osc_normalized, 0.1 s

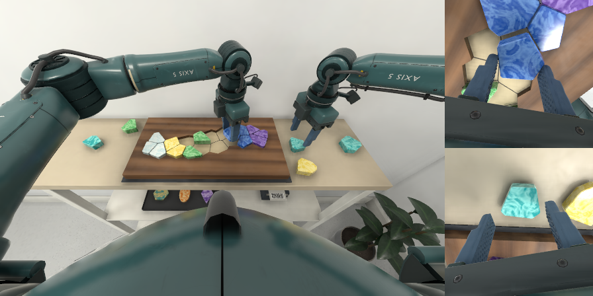R 469 -247 57, 0 0 -100, -96 -27 0, 62. L 470 -24 70, 0 0 -100, -92 -40 0, 49. Base. Head 0 50. Camera 106 0 422, 64 0 -77, 0 -100 0

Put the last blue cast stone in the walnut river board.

[0.000, -0.001, -0.019, 0.000, 0.000, 0.000, -0.12, 0.006, 0.002, -0.016, 0.007, 0.000, 0.001, 0.29, 0.000, 0.000, 0.000, 0.000, 0.000]
